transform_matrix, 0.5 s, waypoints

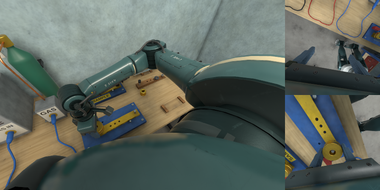R 360 -29 62, -1 0 -100, -90 43 1, 56. L 259 327 326, 0 0 -100, 0 -100 0, 110. Base. Head -41 50. Camera 88 -50 512, 49 -42 -77, -66 -76 0
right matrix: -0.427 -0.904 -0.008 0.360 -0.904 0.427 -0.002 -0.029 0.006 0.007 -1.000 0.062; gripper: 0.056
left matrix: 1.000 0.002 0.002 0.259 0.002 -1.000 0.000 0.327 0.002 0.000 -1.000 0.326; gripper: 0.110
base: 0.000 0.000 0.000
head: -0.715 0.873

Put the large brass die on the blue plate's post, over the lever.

right matrix: -0.427 -0.904 -0.008 0.360 -0.904 0.427 -0.003 -0.029 0.006 0.006 -1.000 0.051; gripper: 0.046
